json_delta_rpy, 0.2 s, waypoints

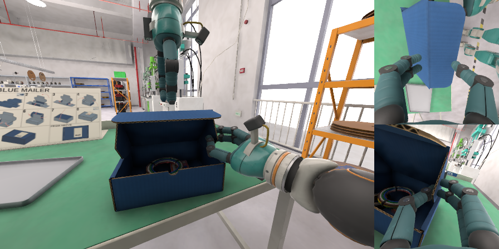R 496 -130 123, 93 38 2, 35 -88 32, 0, tips 0 -7 145, 12 13 148, -12 6 146. L 473 -21 233, 0 0 -100, -100 -6 0, 59, tips 0 39 145, 12 -38 147, -12 -38 146. Base. Head -9 14. Camera 199 -15 237, 96 -15 -24, -16 -99 0

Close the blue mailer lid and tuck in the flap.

{"right": {"position": {"x": 1.4, "y": -0.3, "z": -2.7}, "rotation": {"roll": -0.5, "pitch": 0.3, "yaw": 0.0}, "thumb": {"thumb_x": 0.0, "thumb_y": 13.3, "thumb_z": -6.9}, "index": {"index_x": 0.0, "index_y": -15.1, "index_z": -5.4}, "middle": {"middle_x": 0.0, "middle_y": -9.1, "middle_z": -3.9}}, "left": {"position": {"x": -0.7, "y": -1.0, "z": -12.7}, "rotation": {"roll": -0.3, "pitch": -0.1, "yaw": 0.3}, "thumb": {"thumb_x": 0.0, "thumb_y": -0.2, "thumb_z": 0.0}, "index": {"index_x": 0.0, "index_y": 0.2, "index_z": 0.0}, "middle": {"middle_x": 0.0, "middle_y": -0.4, "middle_z": 0.0}}, "base": {"forward": 0.1, "left": 0.4, "turn_left": 0.0}}
